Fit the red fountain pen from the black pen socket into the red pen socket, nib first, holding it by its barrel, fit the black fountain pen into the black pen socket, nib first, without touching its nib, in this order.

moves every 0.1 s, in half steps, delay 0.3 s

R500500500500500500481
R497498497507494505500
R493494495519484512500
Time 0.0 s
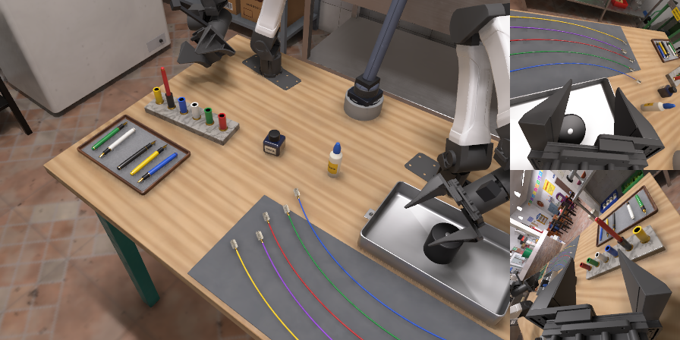C548 R455660489472527408423550538075 L570662356418554481464478591075

R489492491533474520500
R487488490540468523500
R487486490543464527500
R488484493545462527500
R488482493545462527500
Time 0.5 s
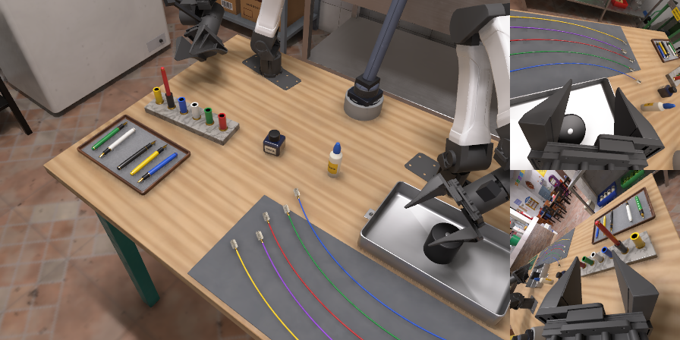C548 R454658487479538410414537536056 L570662356418554481464478591075

R488480493545462527500
R487478490547460528500
R488480488547460528500
R488480486547460528500
R490480487547460528500
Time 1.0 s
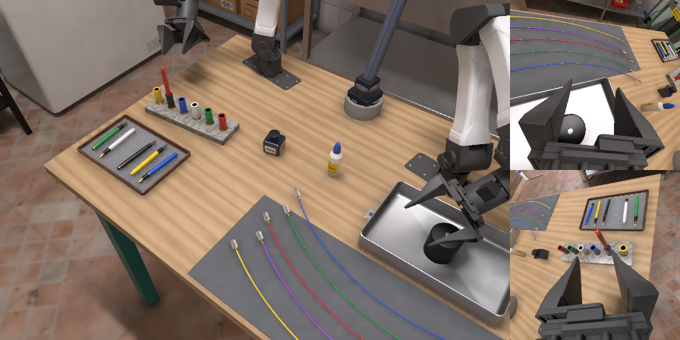C548 R449654485491564424402506516056 L570662356418554481464478591075

R489480489547460528500
R491484490547462528500
R493490491548462526500
R494494489548460526500
R494496489548458524500
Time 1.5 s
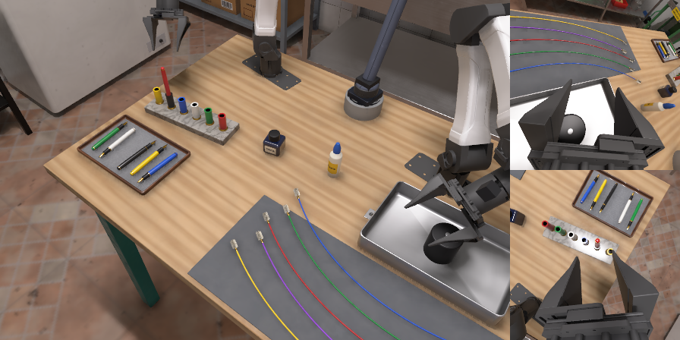C548 R445648482492586450403481483056 L570662356418554481464478591075

R494498489548460524500
R494500489548460524500
R493502491549458523500
R493504491550458521500
R495504491550458521500
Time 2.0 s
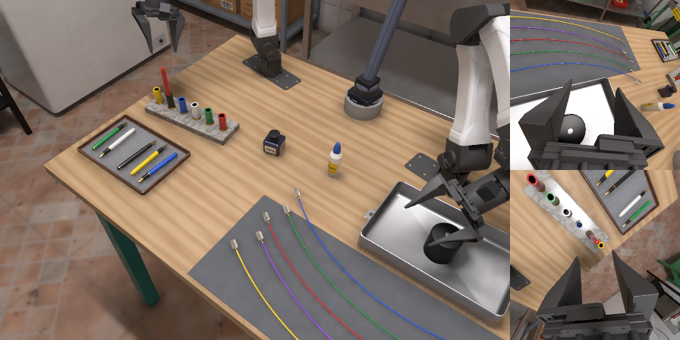C548 R442647478481596481419474448056 L570662356418554481464478591075

R495506491548460520500
R495508491544462518500
R496514494538468514500
R495524496528476510500
R497524497517486505500
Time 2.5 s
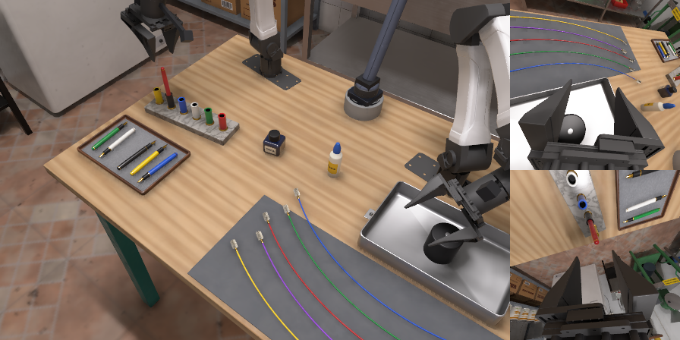C548 R439648475464593510444487419056 L570662356418554481464478591075

hold
R498506499504496502500
hold
R497502501502498501476
R508500492499494502500
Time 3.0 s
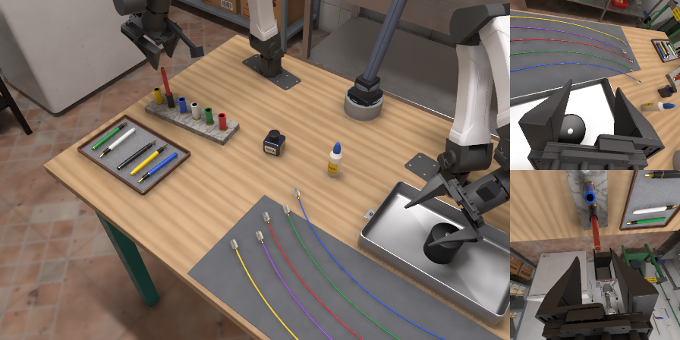C548 R439651474457588519455498411056 L570662356418554481464478591075

R522500479499484502500
R535504469498478504500
R540512467498476504500
R532526474498482504500
R517538485
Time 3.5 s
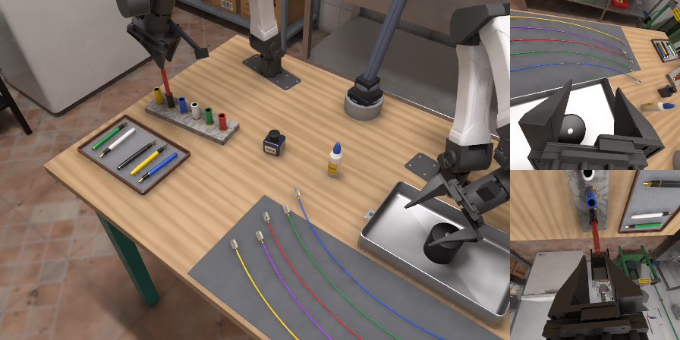C548 R442652472456588517461498408032 L570662356418554481464478591075

R505542493
R501540498
R500528500
hold
hold
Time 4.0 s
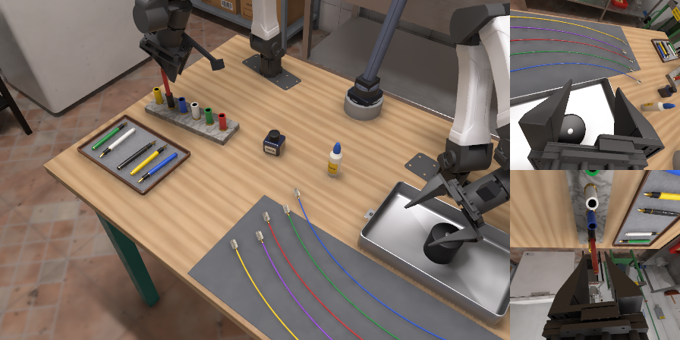C548 R447659468453588511470497405032 L570662356418554481464478591075

hold
R484498508501498503500
R467498517
R458496522
R456496523
R464498520500498500500
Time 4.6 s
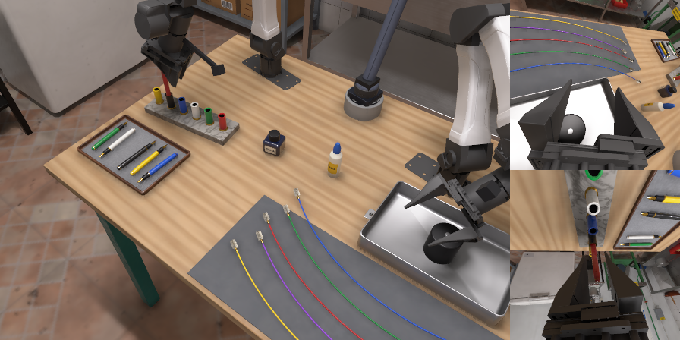C548 R446662468453587512470497405032 L570662356418554481464478591075

R472500514
R484500508
hold
hold
hold
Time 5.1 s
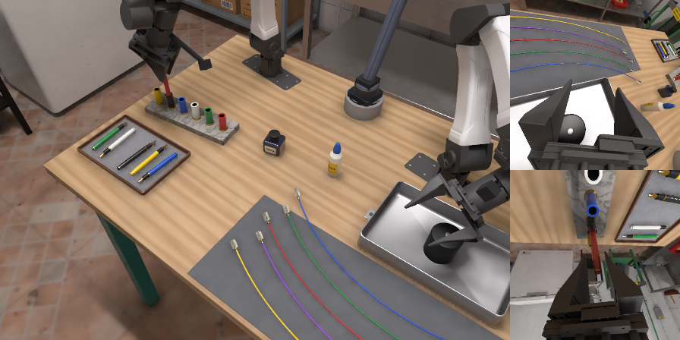C548 R438661474452587512471497404032 L570662356418554481464478591075

R499498497500500500468
hold
hold
hold
R500490500
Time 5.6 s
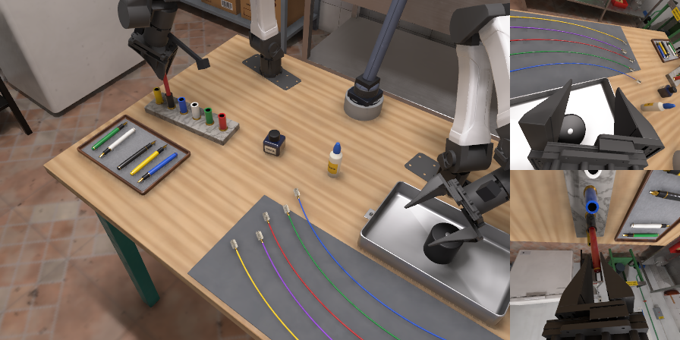C548 R437661474452587512471497404011 L570662356418554481464478591075

R501470498
R503450499
R502436501500500500500
R517438490500494500500
R545450469500486500500
R570468451501478498500
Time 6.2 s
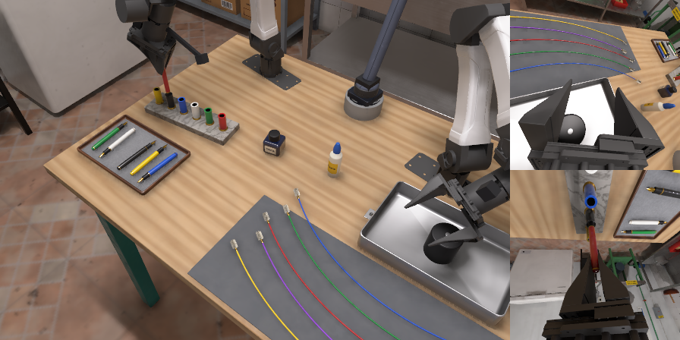C548 R437656474452587512472497404011 L570662356418554481464478591075

R585482442500476500500
R591492438497476501500
R595498438497476501500
R593502443497476501500
R588502450500478500500
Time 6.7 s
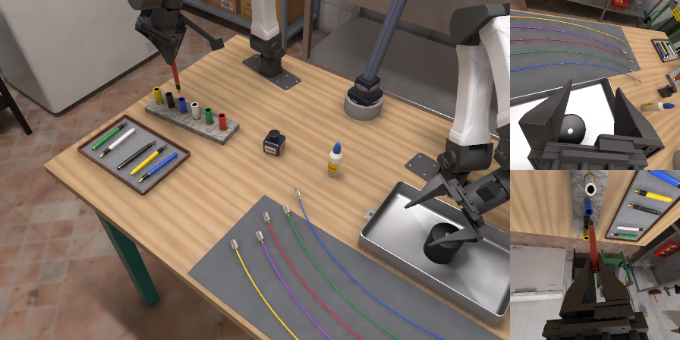C548 R448646465452587505484497401011 L570662356418554481464478591075

R575502460502480501500
R562502470502482501500
R543506479502486501500
R527516487503492499500
R513518495
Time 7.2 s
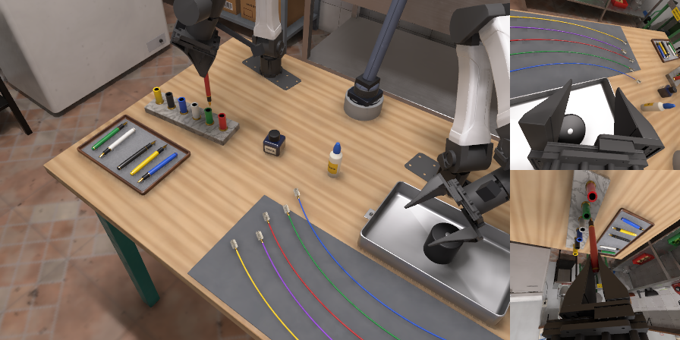C548 R469646452452587495502495400011 L570662356418554481464478591075

hold
R501506498499500502500
R499502497
hold
R497502497
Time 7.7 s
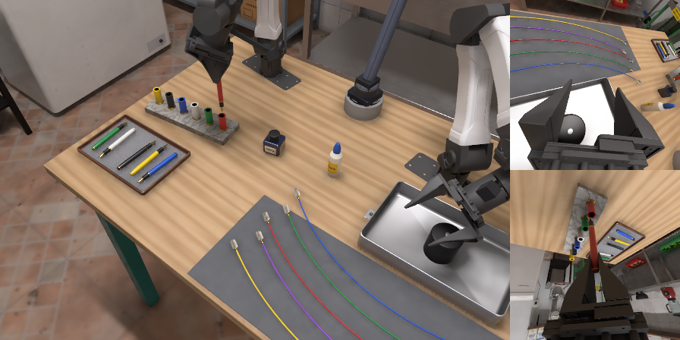C548 R476649449453588493509497400011 L570662356418554481464478591075

R495508496
R495514496497500503500
R497516497
R498518499
R498518499
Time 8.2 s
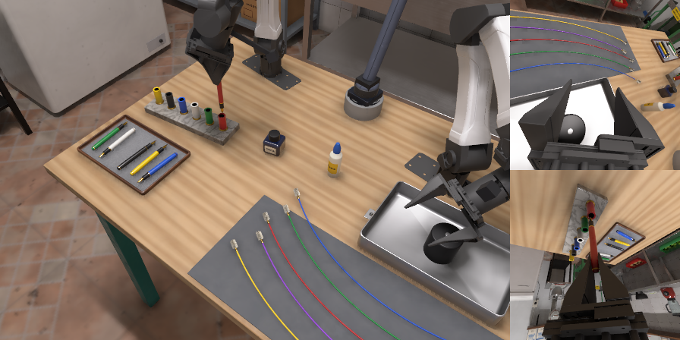C548 R475650449452588493509497400011 L570662356418554481464478591075

R498516499
hold
hold
hold
hold
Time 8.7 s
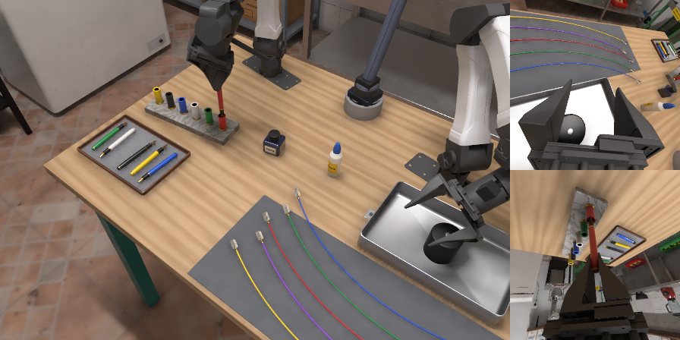C548 R476654449452587492510496401011 L570662356418554481464478591075

R496502500
R496504500
R496508500501500503500
R496510498
R496510500
R498512499
R498512499
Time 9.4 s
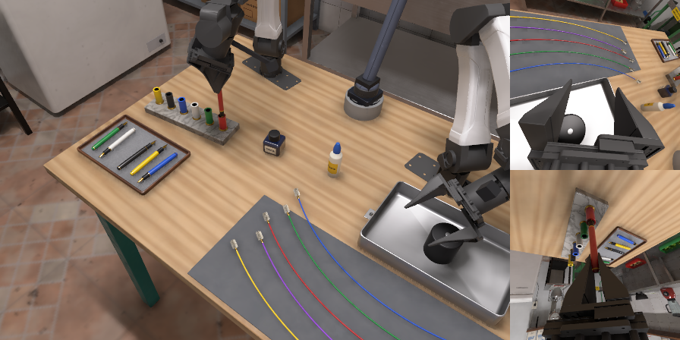C548 R475656449452587492509496401011 L570662356418554481464478591075

R497510501
R497510501
R497510501
R498512499
R498510499
